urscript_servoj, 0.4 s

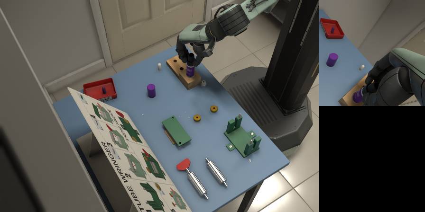R joints -33 12 97 -39 -108 82, 541 149 124, 1 0 -100, 46 -89 0, 19, tips 19 35 148, 30 73 149, 8 74 149, -13 52 67. Torso joints 832. Base. Camera 900 868 1036, -17 -53 -83, -93 37 -4
servoj([-0.5720, 0.2121, 1.6987, -0.6827, -1.8866, 1.4383])
rq_move(213)
set_thumb([0.019, 0.035, 0.148])
set_index([0.030, 0.073, 0.149])
set_middle([0.008, 0.074, 0.149])
set_ring([-0.013, 0.052, 0.067])
set_torso([0.832])
set_base([0.000, 0.000, 0.0000])

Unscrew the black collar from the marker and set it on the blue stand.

servoj([-0.5740, 0.2206, 1.6872, -0.6856, -1.8946, 1.4333])
rq_move(247)
set_thumb([0.021, 0.060, 0.140])
set_index([0.029, 0.065, 0.147])
set_middle([0.008, 0.063, 0.145])
